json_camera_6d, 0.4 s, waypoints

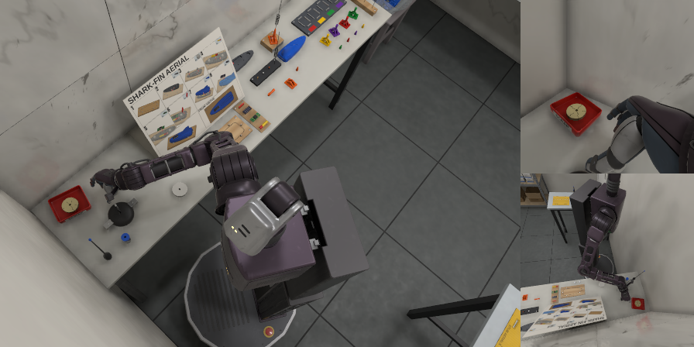R -510 60 1333, -39 62 68, -73 -66 17, 44, tips 12 0 104, 13 78 106, 5 37 63, -9 34 55, -18 33 50. Base. Camera 1389, 12 -38 -92
{"arm": {"position": [-0.510, 0.060, 1.333], "rotation": [-0.558, 0.430, -0.710, -0.730, -0.661, 0.173], "gripper": 0.044, "thumb": [0.012, 0.000, 0.104], "index": [0.013, 0.078, 0.106], "middle": [0.005, 0.037, 0.063], "ring": [-0.009, 0.034, 0.055], "little": [-0.018, 0.033, 0.050]}, "base": [0.000, 0.000, 0.000]}

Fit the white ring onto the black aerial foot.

{"arm": {"position": [-0.363, 0.044, 1.368], "rotation": [-0.757, 0.187, -0.626, -0.452, -0.842, 0.295], "gripper": 0.045, "thumb": [0.012, 0.000, 0.104], "index": [0.013, 0.078, 0.106], "middle": [0.005, 0.037, 0.063], "ring": [-0.009, 0.034, 0.055], "little": [-0.018, 0.033, 0.050]}, "base": [0.000, 0.000, 0.000]}
